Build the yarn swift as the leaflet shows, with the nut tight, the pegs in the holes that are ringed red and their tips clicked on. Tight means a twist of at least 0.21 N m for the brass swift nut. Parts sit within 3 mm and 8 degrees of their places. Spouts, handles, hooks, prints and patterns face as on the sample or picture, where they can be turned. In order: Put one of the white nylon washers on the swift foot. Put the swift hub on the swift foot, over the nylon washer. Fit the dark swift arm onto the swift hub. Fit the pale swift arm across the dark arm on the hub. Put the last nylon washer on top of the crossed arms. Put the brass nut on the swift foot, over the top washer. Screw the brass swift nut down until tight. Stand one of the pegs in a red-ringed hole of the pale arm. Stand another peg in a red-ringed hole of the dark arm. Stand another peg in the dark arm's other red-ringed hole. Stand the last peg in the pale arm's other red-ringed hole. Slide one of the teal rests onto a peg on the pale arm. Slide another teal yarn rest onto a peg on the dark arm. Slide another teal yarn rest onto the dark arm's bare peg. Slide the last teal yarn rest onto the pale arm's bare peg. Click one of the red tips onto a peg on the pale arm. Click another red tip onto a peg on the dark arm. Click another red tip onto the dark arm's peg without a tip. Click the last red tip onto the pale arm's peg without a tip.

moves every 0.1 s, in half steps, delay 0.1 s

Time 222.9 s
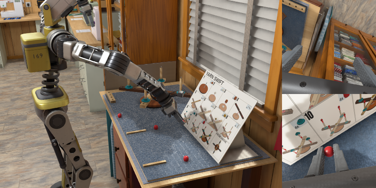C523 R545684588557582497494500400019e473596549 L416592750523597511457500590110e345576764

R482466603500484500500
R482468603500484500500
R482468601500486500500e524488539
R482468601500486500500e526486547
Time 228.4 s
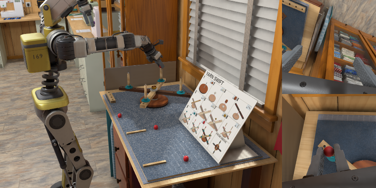C523 R528653712549581532555500417033e478592628 L416592750523597511457500590110e345576764

hold
hold
hold
R490480490
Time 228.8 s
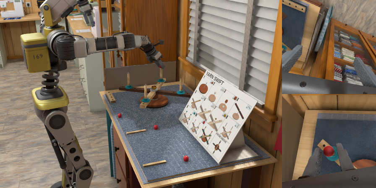C523 R528653712548582532555500417032e478592628 L416591750523597511457500590110e345576764

R477462485
R477460483
R481470481
R489488466498502502500
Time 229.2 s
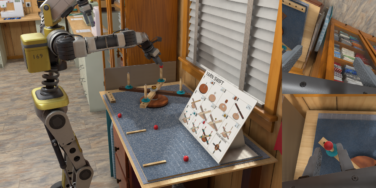C523 R524647710548582532555500417032e480587624 L416591750523597511457500591110e345576764

R492508446498502504500
R495520422498502504500
R494524404498504504500
R492526396498504504500
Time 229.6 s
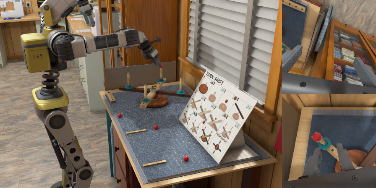C523 R522647699547583530554500416032e484584613 L416591750523597511457500591110e345576764

R492528396498504504500e510492409
R494526396496504504500
R492526396496504504500
R492528394496504504500
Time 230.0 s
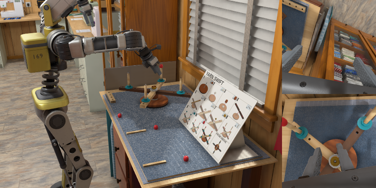C523 R520652676546584528551500414032e487583593 L416591750523597511457500591110e345576764

R492528396498504504500
R492526396498504506500
R492526396496504506500e476502417
R494526396496504504500e471502419
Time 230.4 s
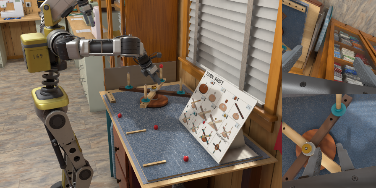C523 R518658653544586525549501413032e484585573 L416591750523597511457500591110e345576764

R494526396498504504500e462504416
R492528394498504504500
R492524396498504504500
R492526396496504504500
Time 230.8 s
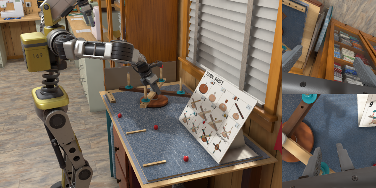C523 R517664630542588523546501411032e476586554 L416592750523597511457500590110e344576764

R494526396496504504500
R492528396496504504500
R492530398498506504500
R492542412
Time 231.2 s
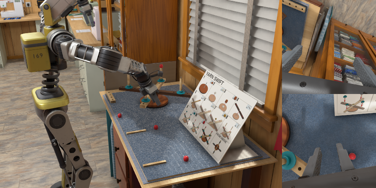C523 R515669608540590519544500410032e463589539 L416591750523597511457500591110e344576764

R495556432498502502500
R498560460498502502500
R499552484e506516508
R500530496
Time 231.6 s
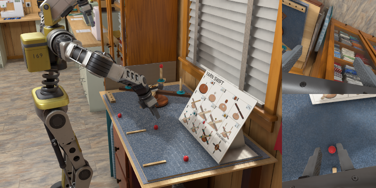C523 R514680593539590518541500409032e457592533 L416591750523597511457500590110e344576764

hold
hold
hold
R498516504
